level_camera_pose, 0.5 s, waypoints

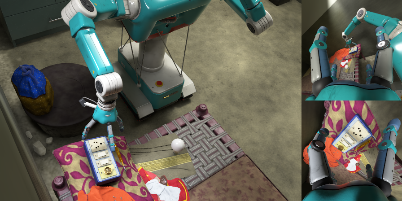R -91 927 570, -9 96 -26, 89 19 41, 126, tips 0 -70 123, 92 0 113, 0 70 123, -92 0 112. L 233 622 1080, -75 7 -66, -65 -23 72, 126, tips 0 73 123, 73 0 123, 0 -73 123, -73 0 123. Camera 1123, 7 78 62, 100 -9 0
R477732393491596474589519541126t500500500i500500500m500500500r500500500 L558655520425507434435477572126t500500500i500500500m500500500r500500500

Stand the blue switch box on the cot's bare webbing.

R477742388489596473588522543126i505500495r497500497
